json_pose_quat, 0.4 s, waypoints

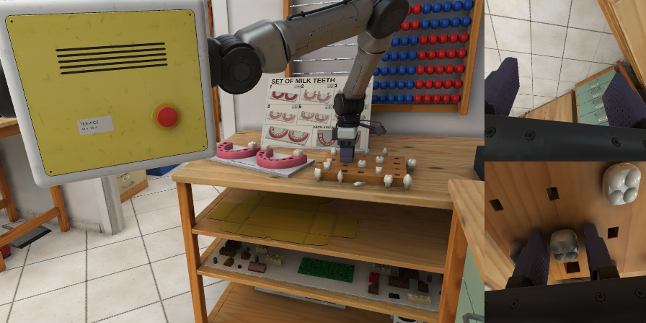R 222 -674 822, -1 0 -100, -72 69 0, 41. L 449 15 1140, 0 0 -100, 0 -100 0, 94. Base. Camera -673 18 1196, 89 -32 -32, -36 -93 -6
{"right": {"position": [0.222, -0.674, 0.822], "rotation": [0.003, 0.394, -0.919, 0.001], "gripper": 0.041}, "left": {"position": [0.449, 0.015, 1.140], "rotation": [0.000, 1.000, 0.000, 0.000], "gripper": 0.094}, "base": [0.000, 0.000, 0.000]}

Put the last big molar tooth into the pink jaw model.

{"right": {"position": [0.222, -0.674, 0.821], "gripper": 0.019}}
